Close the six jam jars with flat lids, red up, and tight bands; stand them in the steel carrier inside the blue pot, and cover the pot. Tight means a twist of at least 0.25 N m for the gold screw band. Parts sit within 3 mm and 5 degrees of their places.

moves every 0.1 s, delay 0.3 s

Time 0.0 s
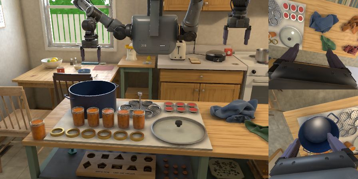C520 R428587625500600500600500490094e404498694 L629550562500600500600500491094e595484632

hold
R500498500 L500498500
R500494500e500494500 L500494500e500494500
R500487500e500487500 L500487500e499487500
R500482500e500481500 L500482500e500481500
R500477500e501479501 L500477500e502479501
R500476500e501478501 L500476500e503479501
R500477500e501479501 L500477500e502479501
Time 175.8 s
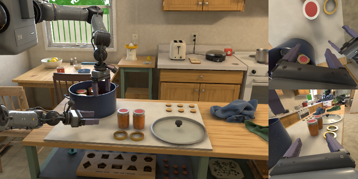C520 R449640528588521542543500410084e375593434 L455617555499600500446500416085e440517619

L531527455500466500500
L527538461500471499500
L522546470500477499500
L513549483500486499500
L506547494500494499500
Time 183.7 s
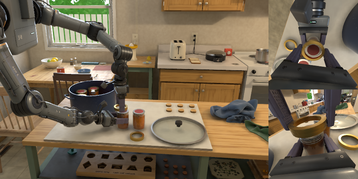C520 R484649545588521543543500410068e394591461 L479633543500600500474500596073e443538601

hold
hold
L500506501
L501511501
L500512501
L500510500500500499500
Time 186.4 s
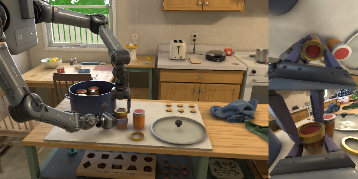C520 R483649545575521562564500423068e401589449 L480639544500600499598500481073e448526595

R500499501500493500500 L500502499500556500500e501500496
R499499501500493500500 L499502499500556500500e500502499
R499500501500493500500 L499502499500555500500e500502499
R499500500500493500500 L499502499500555500500e500501499
R500500500500493500500 L499502499500556500500e500501499
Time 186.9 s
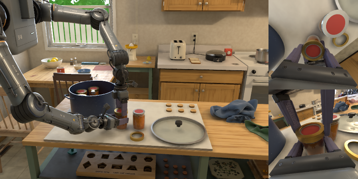C520 R482649546566521572573500432068e405587445 L481639544500600500531500405073e450521590

R500500500500494500500 L499502500500556500500e500502500
R500500501500494500500 L499502500500555500500e500500499
R500500501500493500500 L499502500500555500500e500500499
R499500500500493500500 L499502500500556500500e500502500
R499500500500493500500 L499502501500556500500e500502501
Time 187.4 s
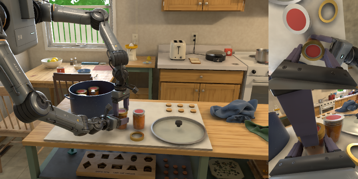C520 R482649546557521579581500442068e409585442 L480639543500600500433500426073e450521590

R499500501500493500500 L499502501500555500500e500504501
R499500500500494500500 L499502501500554500500
R499500500500494500500 L499502501500548500500
R499500500500495500500 L500502501501540500500
R500500499500497500500 L500502500501526500500
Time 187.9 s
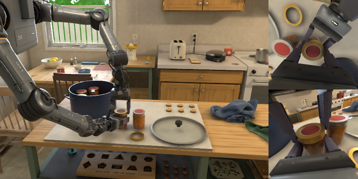C520 R482649546546521586588500453068e414583441 L480640543500600500403500523073e450521590

R499500500 L499501500500515500500
hold
R499500500500498500500
L499500500500501500500
hold
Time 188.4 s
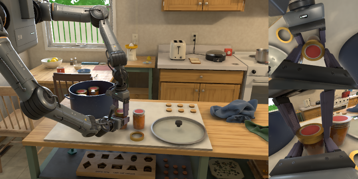C520 R482649546541521589591500458068e416581442 L480640543500600500434500575074e451517587

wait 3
R499500499 L499501500
hold
hold
R499500499500498500500 L499501500500502500500
R499500499500496500500 L499501500500503500500
R499500500499492500500 L499501500500505500500
R499500499499490500500 L500500500500507500500
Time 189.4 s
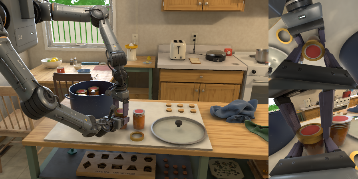C520 R481649547540521589591500459068e416581442 L480640543500600500435500576073e451517587

R499499499500491500500 L500500500500507500500
R499499500500493500500 L500500500500506500500
hold
hold
R499499500500497500514
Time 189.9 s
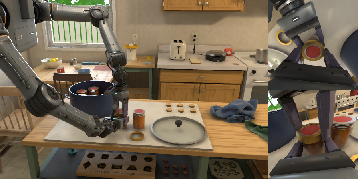C520 R481649547531521593595500469068e419579442 L480640543501600500440500580073e451516586

hold
hold
hold
hold
L500500500
hold
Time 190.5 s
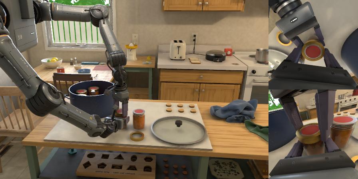C520 R481649547529521594596500471076e420578443 L480640543501600500442500581073e451516586

R499500497 L500496500
R497498491 L500490500
R493494481 L500475501500498500500
R489490473500501500500 L499461505500493500500
R482482471500505500500 L494451515500481500500
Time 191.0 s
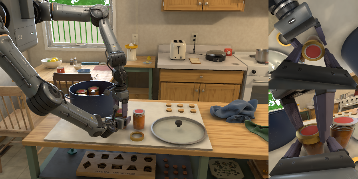C520 R481648546527521594596500473082e421578442 L479640544500600500443500582073e451516586

R477474475500509500503 L487448526500468500500
R475470482501514500500 L483449535500457500500
R476468487501519500500 L481450540500450500500
R477468489501522500500 L479453542500447500500
R477468489501524499500 L479459543500446500500
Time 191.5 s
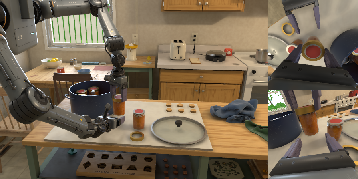C520 R473640533534522592594500466082e415575421 L476619550500600500422500563073e448501599

R477468489501522499500 L479471544500446500500
R478470490500519500500 L478484544500446500500
R483477491500514500500 L479493542500445500500
R488484495501508500500 L479498542500447501500e464507535
R494491498501504499500 L482499537500454501500e467506528
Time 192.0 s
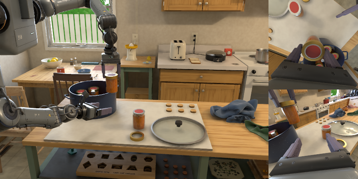C520 R459623526567521572573500432085e396578409 L464596573500600500405501469073e431493628

R498497500500502499500 L486500530500462500500e472506521
L491504518500476500500
L495507509500489500500
L499506503501496500500
hold
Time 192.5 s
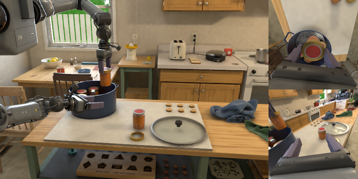C520 R454615523577521561562500422085e388581409 L454595593500600500467500406073e412497646

L501499499
hold
L500499500
hold
hold
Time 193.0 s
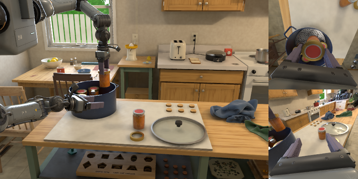C520 R454615523577521561562500422085e388581409 L452598595500600501477501403073e411498647

hold
hold
hold
L501498500
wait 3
L501502501
L502508501
L501521500
L500534500
L500543500499500500500e507525498
L500546500
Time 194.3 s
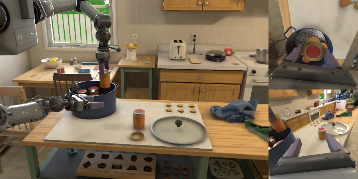C520 R454615523577521561562500422085e388581409 L453600596500600501477501403073e412499647

R500500501 L500547500e507529495
L500544500e507530493
R501499500 L500534500
L500523500500500499500
L500514500
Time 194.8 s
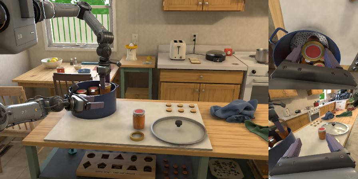C520 R454615523577521561562500422085e388581410 L453623596500600500477500403073e417513644

L500509501
L501505501
L500502500
L500501500
hold
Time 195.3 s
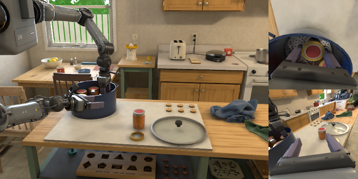C520 R454615523577521561562500422085e389581409 L453637596500600500477500403073e419521642

hold
L499502500500500500510
L499502500500500500505
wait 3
L500501500
hold
hold
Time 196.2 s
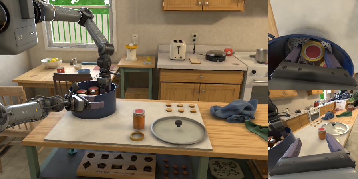C520 R454615523577521561562500422085e389581409 L453637596500600500477500403079e419521642

hold
L500497500
L500492500
L500480500
L500469500
L501460501
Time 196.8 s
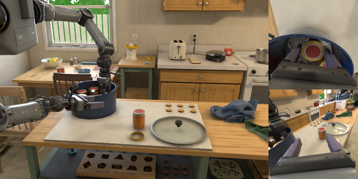C520 R454615523577521561562500422085e389581409 L453636596500600500477500403078e418520642

L500457500
L499461500
Re500500499 L500468500e494484504
L500480500
L500490500
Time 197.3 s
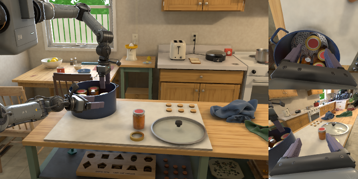C520 R454615523577521561562500422085e389581409 L453617596501600500477500403078e414513646

hold
hold
hold
B503499503
B512494511
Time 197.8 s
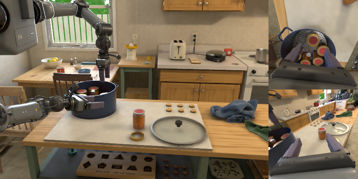C520 R454615523577521561562500422085e389581409 L453610596500600500477500403078e412508647

B525487523
B537482534
B546478542
B551476547
B552476547
B549478544
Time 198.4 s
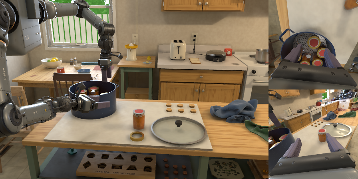C520 R463615524573521565567500426085e405581407 L457610597500600500483500401078e413508646

B541481538
B531485529
B518491517
hold
hold
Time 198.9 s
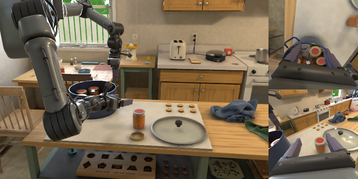C520 R488615532561520577579499438085e450581406 L470610602501600500500500400078e418508643

hold
hold
hold
hold
R499502500500501500500 L502500495500499500507
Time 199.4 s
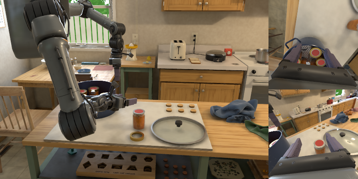C520 R491615534558521579580500441085e458581407 L471610603500600500503500400078e419508643

R496506499500503500500 L504500488
R491515498500507500500 L509500473500497500500
R486524497500512500500 L514500457500495500500
R482531495500517500500 L518500447500494500500
R479535494500520500500 L520500442500493500500e553502470
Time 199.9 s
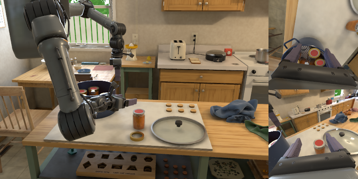C520 R491616533560521577579500439085e457582408 L473610601500600500504500400078e421508642

R478535494500520500500 L520500441500492500500e553502464
R480533495500519500500 L520500441500493500500e549505460
R485526496500514501500 L520500440500493500500e544507456
R489517497500509501500 L520502440499493500500e540507454
R495508497 L521509440499493500500
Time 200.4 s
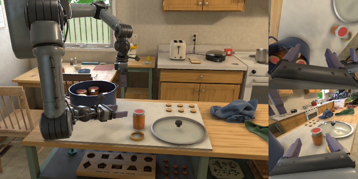C520 R481633531581520556557500418085e434592424 L483610573500600500517500401085e447510628

R498503499500502500500 L519519442500493500500
R500501499 L519529445500493499500
L518538449500494500500
L515545456500495500500
L513549463499496499500
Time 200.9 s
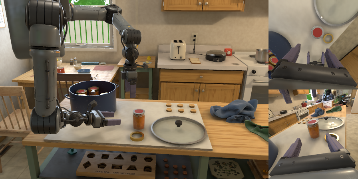C520 R476641529588520542543500410085e423594435 L494614540500600500530500405085e469516601

L508550478500497499500
L504547491
L502539498
L501528501
L500514502
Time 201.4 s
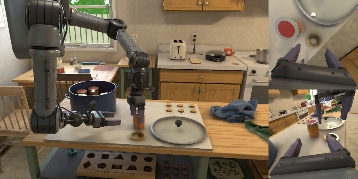C520 R476641529588521542543500410085e423594435 L502639517499600500539500408085e474534575

L500505501
hold
L500500500
hold
hold
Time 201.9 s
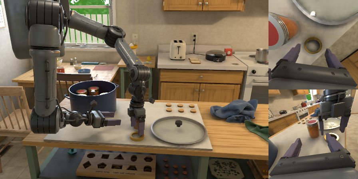C520 R476641529588521542543500410085e423594435 L502651517500600500539500408085e472542570

hold
L499505501
L499510501
L499515500e497505495
L499518500499500500500e497508493
L499516500
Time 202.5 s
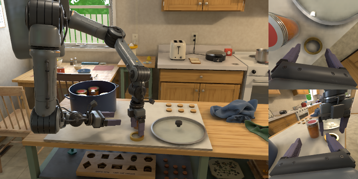C520 R476641529588521542543500410085e423594435 L502653517500600500539500408085e472542570

L500512501500500500477
L501507500
L500503499
L500501500
hold
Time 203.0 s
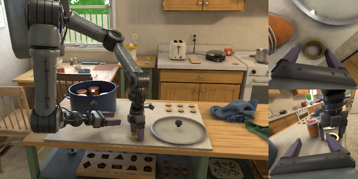C520 R476641529588521542543500410085e423594435 L502661517500600500539500408085e470546567

L500500500500500500460
L500500500500500500490
L500500500500500500490
L500500500500500500490
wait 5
L500496500
L500491500500499500500
L501479502500495500500
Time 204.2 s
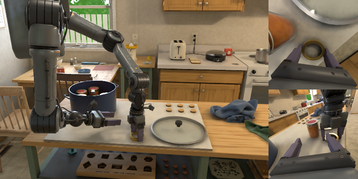C520 R476641529588521542543500410085e423594435 L502661517500600500539500408073e470547567

L500466503500489500500
R503500502 L501457508500477500500
R507501503 L501455511500464501500
R516504507 L502458514500455501500e500487525
R524506511 L502465515500450500500e500486522
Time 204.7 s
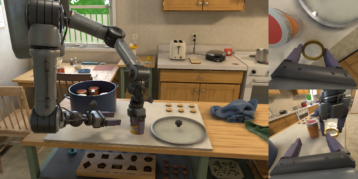C520 R476641529588521542543500410085e423594436 L502647519501600499556499417073e472540575

R531507515 L502477515500448500500e500488516
R532508515 L501489515500448501500e500489512
R526506512499499500500 L501496515500448501500e498496511
R518505508 L502499515500448500500e497499511
R510503504 L501500515500448500500e496500511
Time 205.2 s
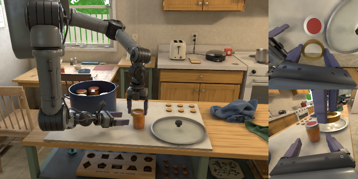C520 R488644535588520542543500410085e428595441 L503631526501600500599499486073e472535585

R504501502 L501500515500448500500e497498510
L501501515500448500500e495502511
L501501515500448500500e495500512
L502500515500449500500e495500511
L502499514500451500500e494505510
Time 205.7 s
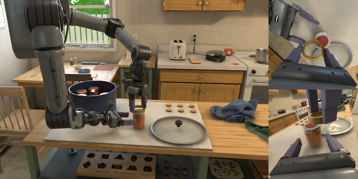C520 R495646538588521543544500410085e432595445 L503631534501600500565499576073e470533592

L501500512500457500500e493508510
L500501510500466500500e494508507
L501503506500478500500
L501506503500490500500
L500505501500497500500
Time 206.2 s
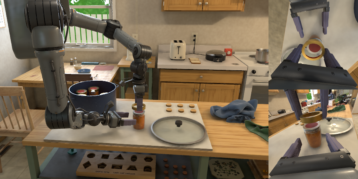C520 R495646538588521543544499410085e432595445 L504631542500600500482500598073e467535597

L500502500
hold
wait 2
R503500502
R508501504
R516503507 L500500500
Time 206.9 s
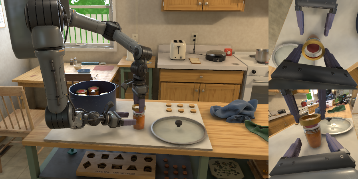C520 R495646538588521543544499410085e432595445 L504633543500600500467500595073e465538598

R521505510
R521505510500501501500
R517504508
R512503505
R508502503501500500472
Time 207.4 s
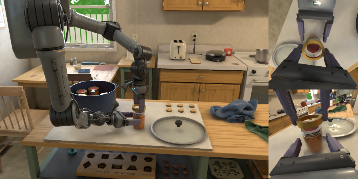C520 R502647542588521542544500410085e435594449 L504633543500600501467500595073e465538598

R505501502
R502500502
hold
R500500500
R500500500500500500490
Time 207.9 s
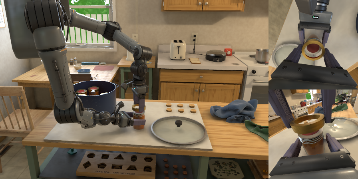C520 R508649544588521542543501410079e438594454 L504633543500600500467500595073e465538598

R500500500500500500490
R500500500500500500490
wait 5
L500506500
L500511500
L500512500
L500511500499500500500
L499508500
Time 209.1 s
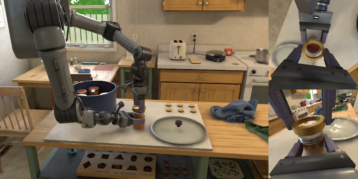C520 R508649544588521542543501410069e438594454 L504635543500600500467500595073e465539598

L500504500
R500500500500500500500
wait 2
R500500500500499500500 L500502500500503500500
L500502500500510500500
R500500501500497500500 L500502500500524500500
